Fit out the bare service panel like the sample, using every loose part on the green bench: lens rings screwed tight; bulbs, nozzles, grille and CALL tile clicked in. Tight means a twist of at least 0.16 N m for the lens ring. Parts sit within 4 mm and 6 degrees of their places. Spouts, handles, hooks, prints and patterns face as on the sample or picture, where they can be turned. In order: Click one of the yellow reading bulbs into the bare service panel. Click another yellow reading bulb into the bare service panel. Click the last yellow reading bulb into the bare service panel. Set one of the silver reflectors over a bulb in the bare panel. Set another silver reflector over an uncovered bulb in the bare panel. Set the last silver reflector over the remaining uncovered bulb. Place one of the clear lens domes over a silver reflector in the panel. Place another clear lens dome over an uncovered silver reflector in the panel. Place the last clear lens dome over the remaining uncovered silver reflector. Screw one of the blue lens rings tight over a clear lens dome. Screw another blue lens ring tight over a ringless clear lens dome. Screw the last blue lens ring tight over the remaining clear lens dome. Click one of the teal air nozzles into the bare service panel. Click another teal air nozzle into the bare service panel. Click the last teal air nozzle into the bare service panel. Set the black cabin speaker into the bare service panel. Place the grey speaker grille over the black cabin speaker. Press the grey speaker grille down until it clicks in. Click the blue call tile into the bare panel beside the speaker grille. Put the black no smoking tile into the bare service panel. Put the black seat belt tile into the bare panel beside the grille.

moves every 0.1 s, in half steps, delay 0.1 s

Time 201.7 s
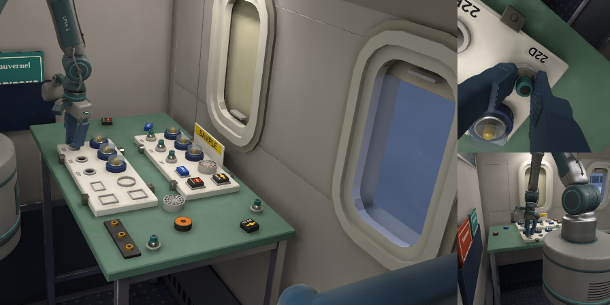C524 R396677643490599510427486567021e380525609

R502502496
R502498496
R502496496
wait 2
R500498497
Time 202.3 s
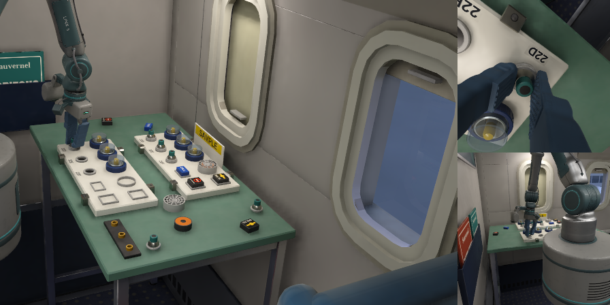C524 R396677643490599509427486567021e380525609

hold
hold
hold
R499498499
hold
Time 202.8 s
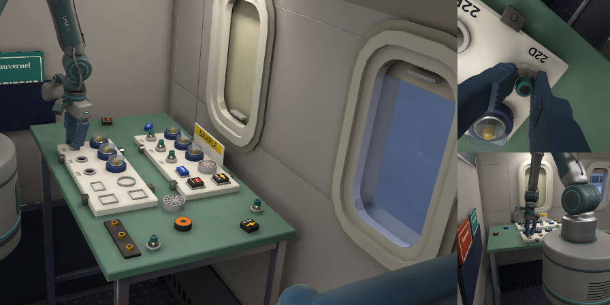C524 R396677643490599509427486567021e380525609

hold
hold
R500498497500500500510
R500498497500500500508
R502498496
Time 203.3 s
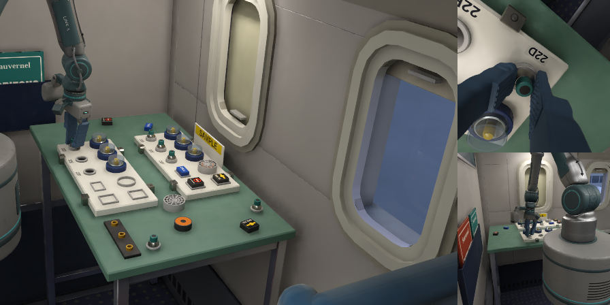C524 R396677643490599509427487567028e380525609

R503498494
hold
R502496496
R500496497
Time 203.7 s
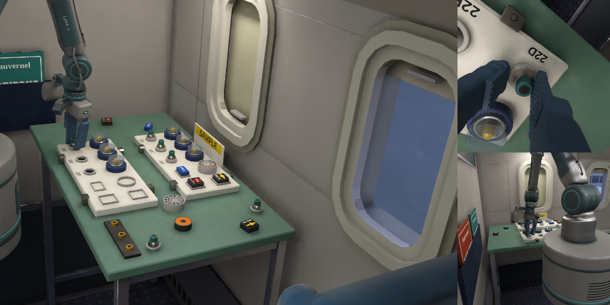C524 R396677643490599509427486567029e380525609

R499496499
hold
hold
hold
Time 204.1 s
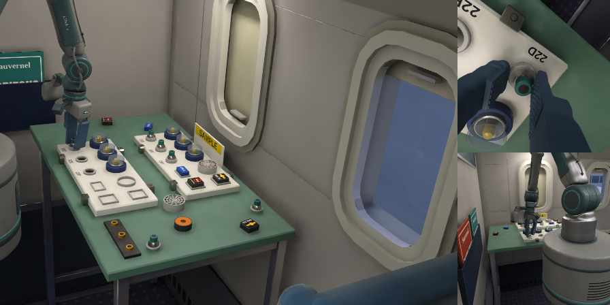C524 R396677643490599509427487567029e379525609

R500474497
R503454492500500500505
R521442461
R544452427500498500500
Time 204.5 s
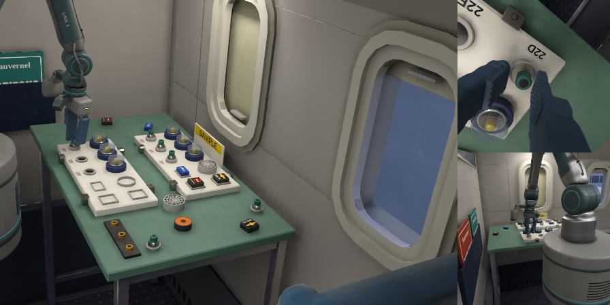C524 R396671642490599509427487567029e376521603

R565470399
R571490386500498500500
R574500382500498500500
R574502382
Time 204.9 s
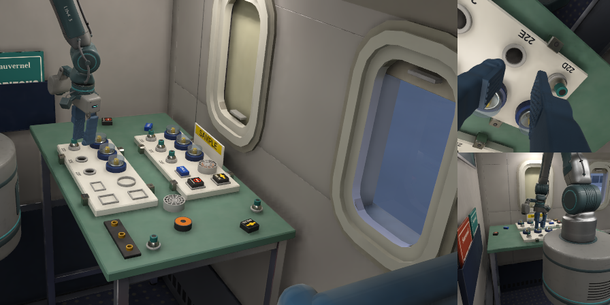C524 R409666622490599510426486566034e381518589

R574502382497498500500
R575502382497498500500
R575502383497496500500
R573502383
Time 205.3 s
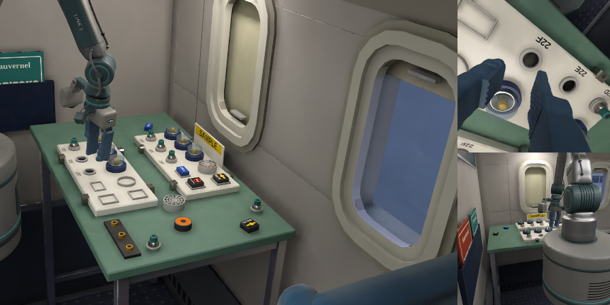C524 R424666599489599510426485565034e389519577

R573504383
R574504384497498497500
R577502384
R576502385499496498500
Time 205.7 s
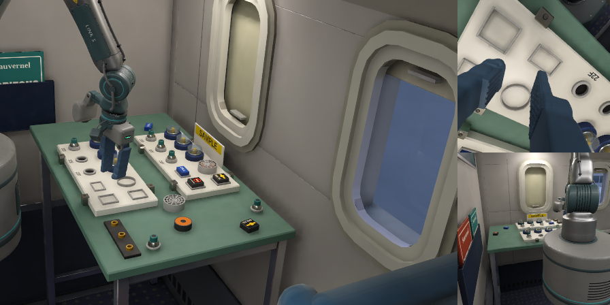C524 R439667576489599510425486564034e397523566

R575502384
R574504383
R575502384497498500500
R575504384
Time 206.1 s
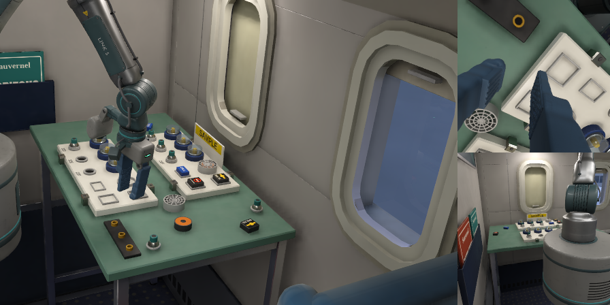C524 R455667553489599510424485563034e405529554

R574508388497496497500
R568516396
R550526424499498498500
R530534454
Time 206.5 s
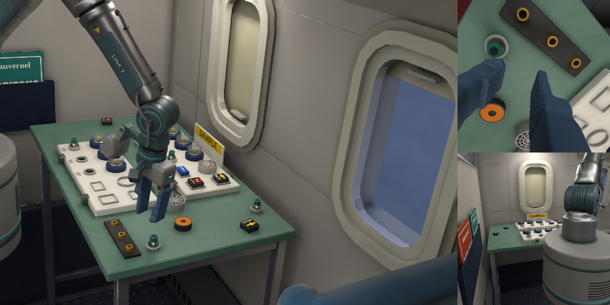C524 R469669531489599509422486562034e413538543

R512526483
hold
R498498501
hold
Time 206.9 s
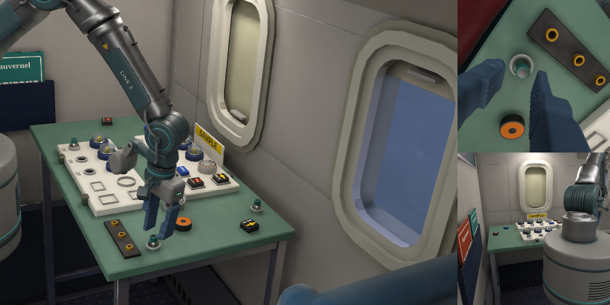C524 R472674527489599509422486561034e415541541

hold
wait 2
R495498504
hold
hold
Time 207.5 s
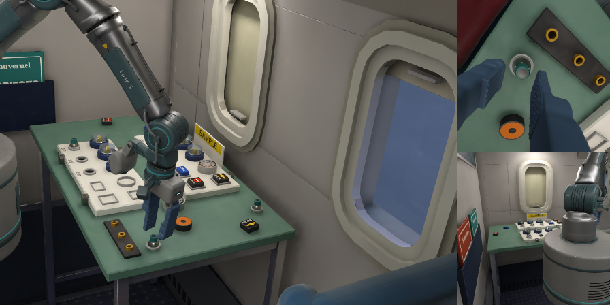C524 R471674528489599509422486561034e415541542

hold
R496506498
R496516495
R496526495
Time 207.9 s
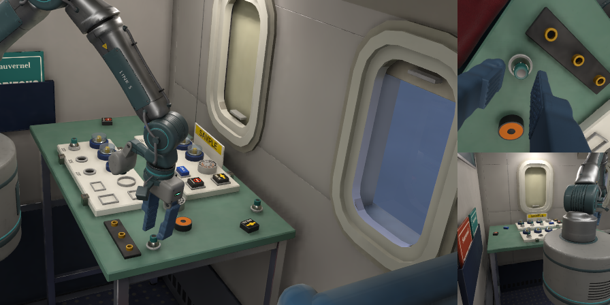C524 R471676527489599509422486561034e416542541

R499530498
R497528500
R498520501500500500493
R502508499
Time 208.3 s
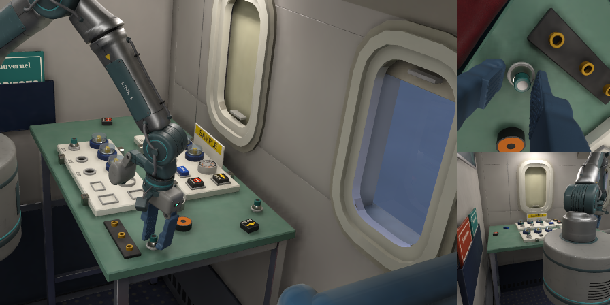C524 R471681527489599509422486561034e419545540

R502502499
hold
R497498500
R497498500499500498489
